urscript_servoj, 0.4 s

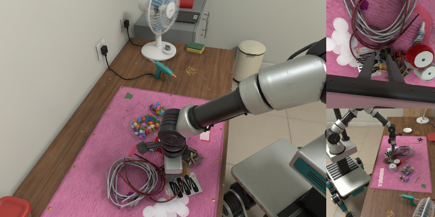R joints -87 52 -32 92 25 44 -14, 284 475 36, 12 -7 -99, 87 -48 14, 35. Torso joints 155. Camera -69 711 743, 62 -36 -69, -51 -86 0
servoj([-1.5179, 0.9157, -0.5585, 1.6025, 0.4348, 0.7665, -0.2388])
rq_move(186)
set_torso([0.155])

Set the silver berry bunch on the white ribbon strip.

servoj([-1.5096, 0.9364, -0.5477, 1.5997, 0.4438, 0.7477, -0.2344])
